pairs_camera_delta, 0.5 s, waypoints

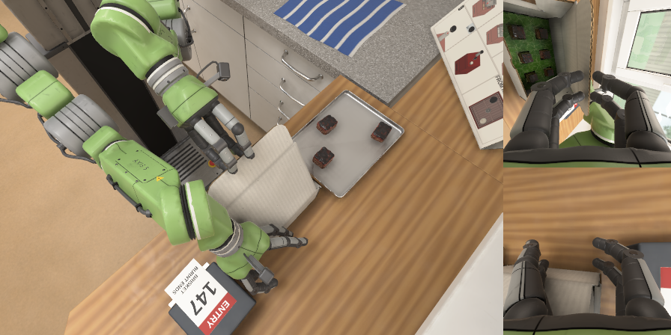R 39 199 566, 51 55 67, -63 76 -15, 80, tips 18 -80 145, 18 16 147, -18 16 147, -18 -74 146. L -24 -13 476, 62 75 24, 36 0 -93, 11, tips 18 15 145, 18 -13 144, -18 -11 144, -18 13 144. Base. Camera 652, -4 -42 -91

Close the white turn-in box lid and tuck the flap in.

R: position x=+0 y=+0 z=+0 rotation rx=-0.1 ry=+0.0 rz=+0.0 grip=-1 thumb thumb_x=+0 thumb_y=+1 thumb_z=+0 index index_x=+0 index_y=+0 index_z=+0 middle middle_x=+0 middle_y=+0 middle_z=+0 ring ring_x=+0 ring_y=+0 ring_z=+0 | L: position x=+5 y=+6 z=+2 rotation rx=-0.1 ry=+0.0 rz=+0.0 grip=+5 thumb thumb_x=+0 thumb_y=+0 thumb_z=+1 index index_x=+0 index_y=-2 index_z=+2 middle middle_x=+0 middle_y=-4 middle_z=+2 ring ring_x=+0 ring_y=+2 ring_z=+2 | base forward=+0 left=+0 turn_left=+0.0
